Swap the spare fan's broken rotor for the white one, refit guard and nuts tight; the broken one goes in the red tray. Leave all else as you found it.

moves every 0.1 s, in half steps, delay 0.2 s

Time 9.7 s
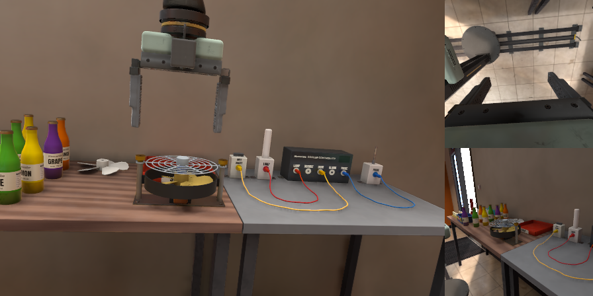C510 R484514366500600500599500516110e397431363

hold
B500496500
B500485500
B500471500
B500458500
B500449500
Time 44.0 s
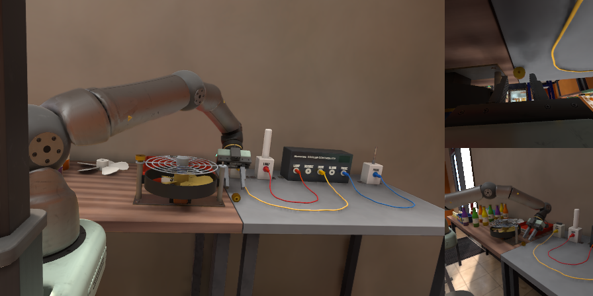C510 R518572480509570429599500513040e477500444

R502512489
R503522478
R505522476
R504518482
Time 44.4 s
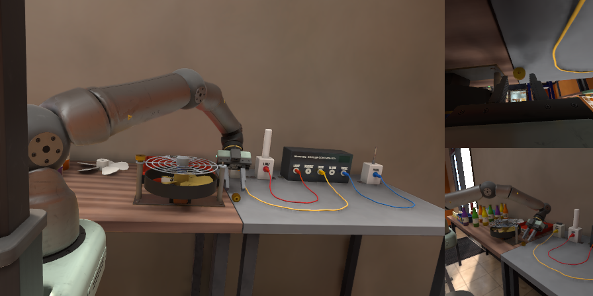C510 R518575478509570430599500513040e478499443

R502514486
R501510492
R501506494
R501506494
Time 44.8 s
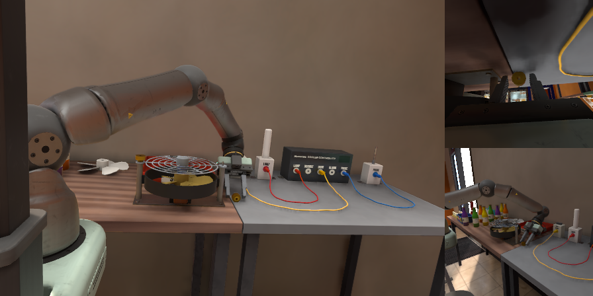C510 R518578475509570430599500513040e479497442

R500502497
hold
R500500500498500501460
R500500500
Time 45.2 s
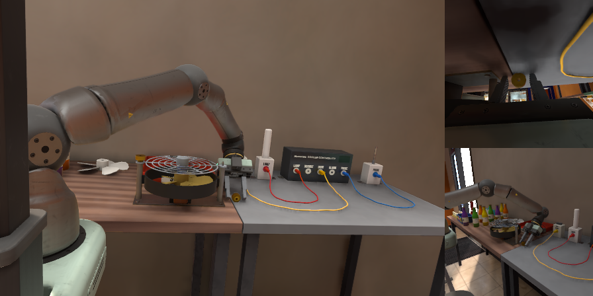C510 R519578474509570430599500513040e479497442

hold
hold
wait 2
R502482506503502500500
R507464512508502501500
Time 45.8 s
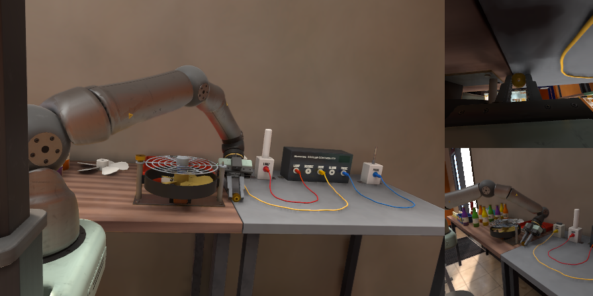C510 R519578474509570429599500513025e479498442

R516452508518504501500
R521452502527508502500
R524464492532510503500
R523480488534512502500
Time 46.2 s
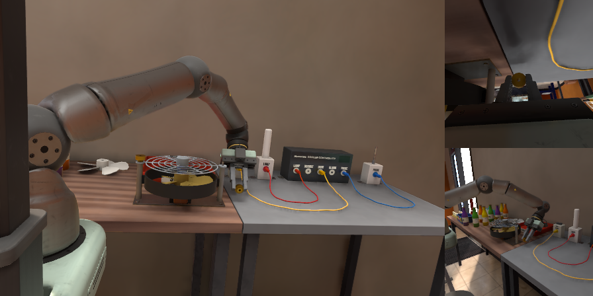C510 R522569476506579439600500509025e481489437

R524488485534512502500
R524492482536512501500e524444432
R523494480536512501500
R522494479534514499500
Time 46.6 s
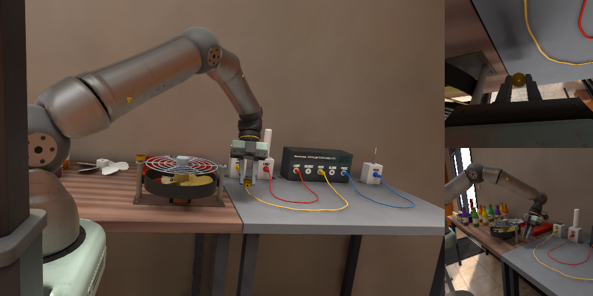C510 R527566472500592462600500500025e486475423

R523498480533514498500
R524498479535512496500
R523500478535512496500
R523500478535514496500
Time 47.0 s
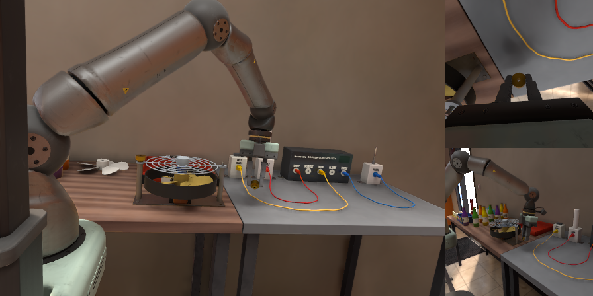C510 R532565468499599484600500491025e488467412

R522500479534514495500
R523500478532512493500
R522500479534512492500
R522502479534512492500
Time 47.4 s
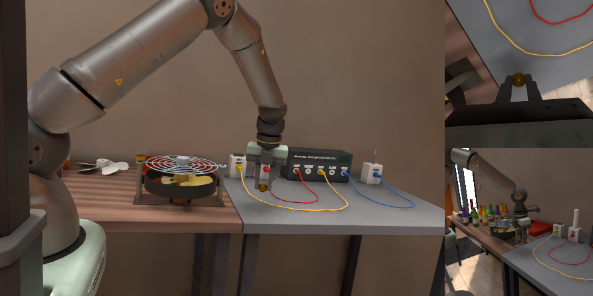C510 R537566463503599514598500480025e489458395

R523504480534512492500
R523508480533512490500
R520510480533512490500
R518514484533512490500
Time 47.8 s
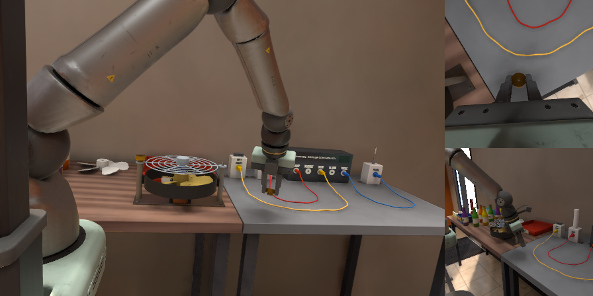C510 R542566459511593535596500471025e491455385

R514524489532510489500
R508534494529510488500
R502534496523508490500
R502532499517504492500
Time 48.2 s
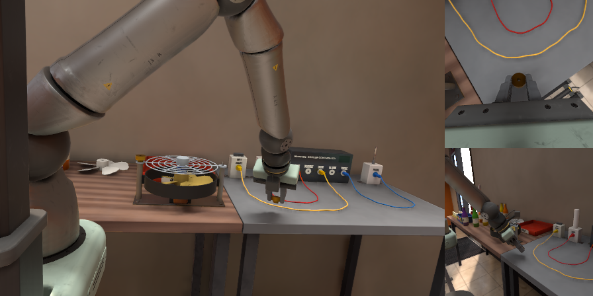C510 R545572456523579557592500462025e499461368

R500526500509502496500
R500520500
R500514500
R500510500
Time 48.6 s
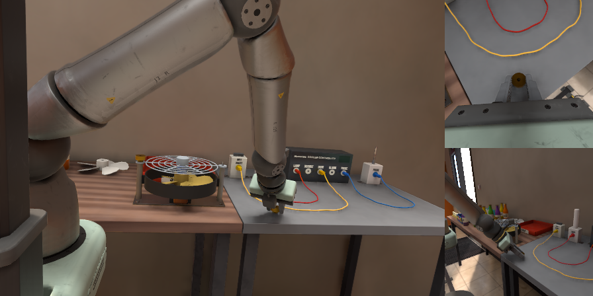C510 R545578456527573562592500460025e504468364

hold
hold
R500504500498500501517
hold
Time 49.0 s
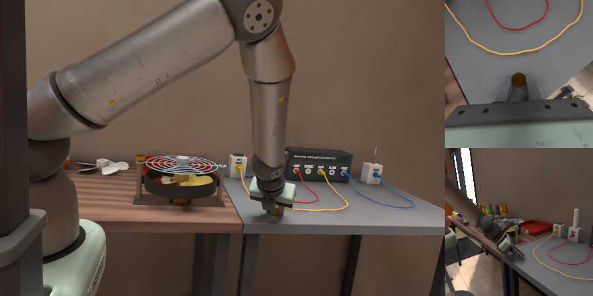C510 R546579456528573563592500460025e505468364

hold
hold
R498490501
R498472501497500502500
R499456498488504507500
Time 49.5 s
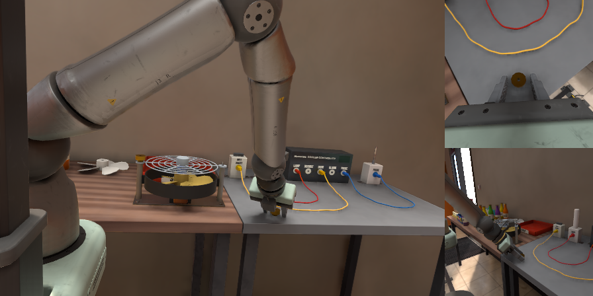C510 R546579455527574562592500460042e504468364

R497442500478514511500
R495432504472522513500
R495430504470526517500
R495428504472528519500
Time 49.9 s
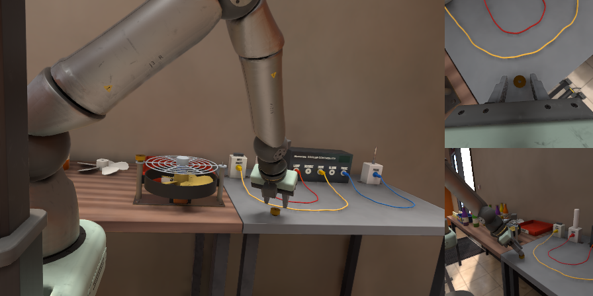C510 R545568455526582551589501454042e490453378

R494428502472530519500
R484432502473534520500e445480551
R471438502476542521500e457488540
R451446501480554523500
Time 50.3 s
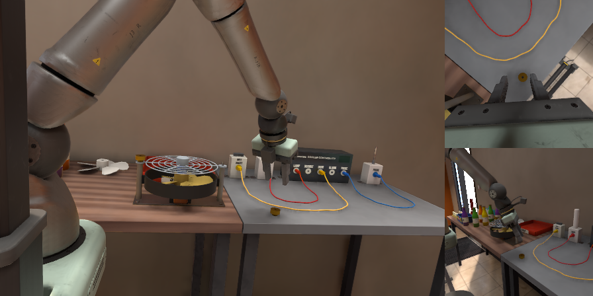C510 R543552456522594527576501435042e473445393

R425458506486568521500
R405472506490578517500
R392488506494580512500
R388498507498580507500
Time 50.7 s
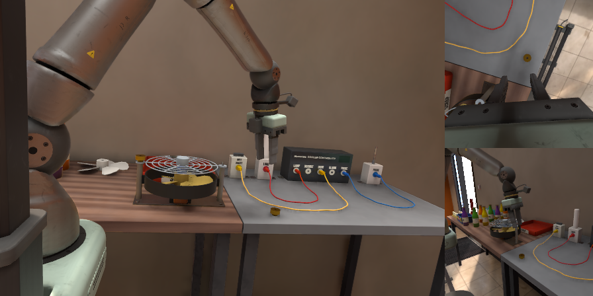C510 R532542457514599508546501411042e465442398

R386502505499582506500
R386502505502582506500
R386500508502580506500
R385500506502582506500
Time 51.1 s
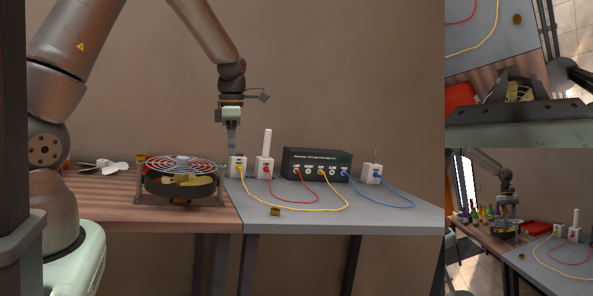C510 R508541458510600498486500401042e451438399

R386502505501582504500
R386502505504580505500
R386500508505580504500
R389500505504580502500
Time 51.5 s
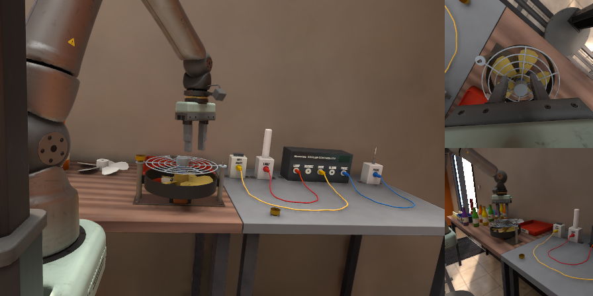C510 R479541460503600496425500434042e438434394

R392502506504576502500
R411500504504564502500
R438500504504546502500
R465500504503528500500
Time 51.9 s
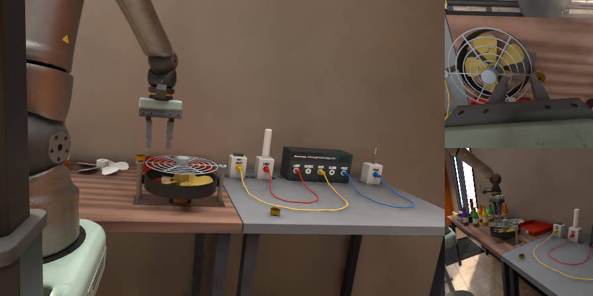C510 R454541461500600499401500486042e432432389

R486500501
hold
hold
R501516502
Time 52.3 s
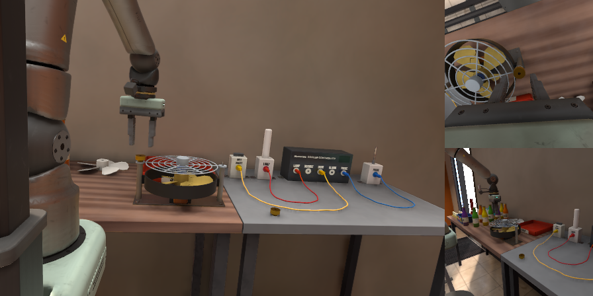C510 R448541461500600500400500504042e431432388

R500532503498500501500
R500536503
R500532500e509506518
R500524500e510504513
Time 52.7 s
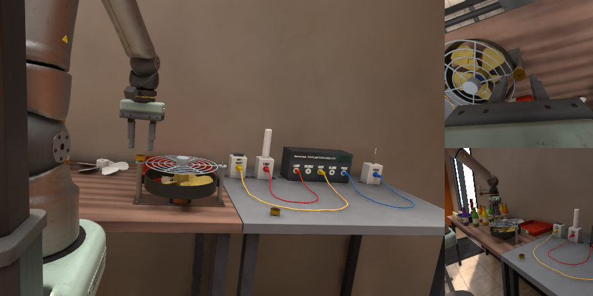C510 R448545462500600500400500504042e431432391

R501516502
R498510501
R499506498
hold
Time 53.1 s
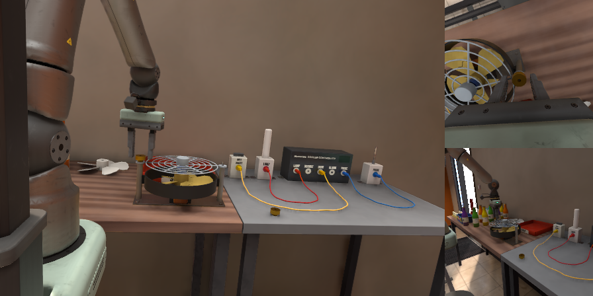C510 R448550462500600499400500504042e432434395

hold
R501500502500500500460
R500500500500500500460
R500500500500500500473
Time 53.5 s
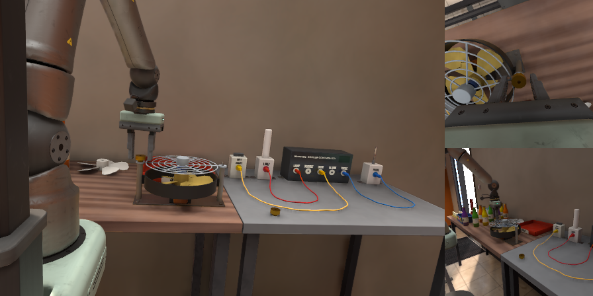C510 R448551462500600499400500504039e432434395

hold
R500500500500494500500
R500500500500454500500
R500500500500412500500
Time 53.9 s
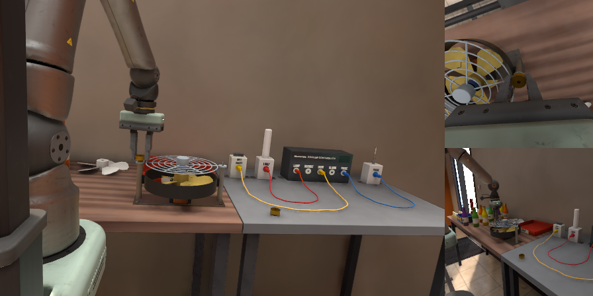C510 R448551462500600499400500502026e432434395

R500500500500396500500
R500500500501392502500
R500500500501392502500
R500500500500392500500
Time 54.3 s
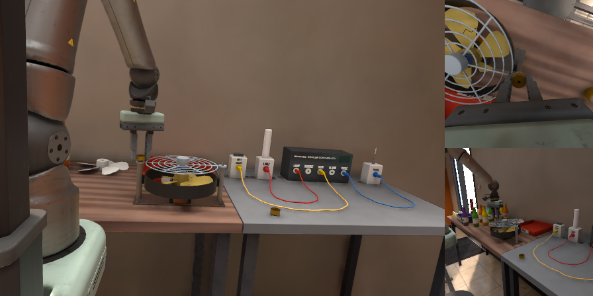C510 R448551462500600500425500433026e434434394

R500500500500392500500
R500500500500394500500
R500500500500394500500
R500500500501392502500
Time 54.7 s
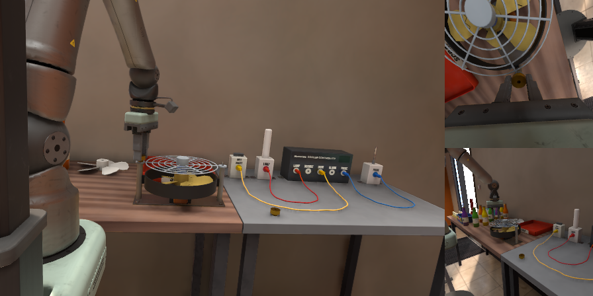C510 R448551462500600500489500401026e435434394

R500500500501392502500
R500500500500392500500e516500498
R500500500500392500500
R500500500500392500500
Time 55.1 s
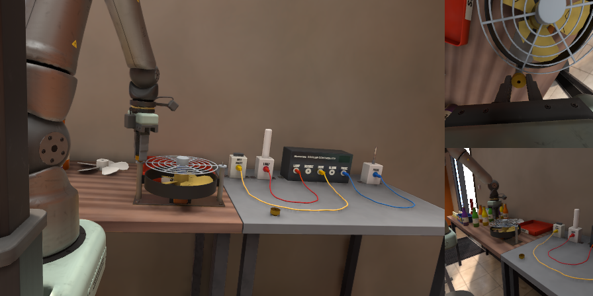C510 R448551462500600500573500432026e438434393

R500500500500392500500
R500500500500394500500
R500500500501394502500
R500500500501392502500
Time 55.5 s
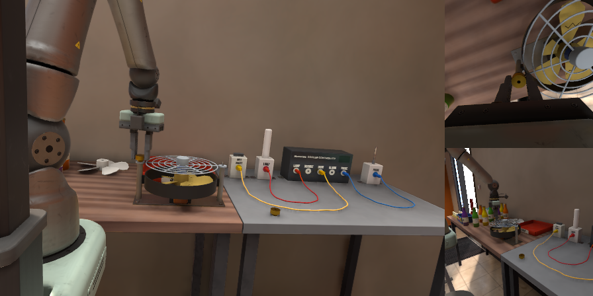C510 R448551462500600500600500508026e440434393

R500500500500392500500
R500500500500392500500
R500500500500392500500
R500500500500392500500e522504499
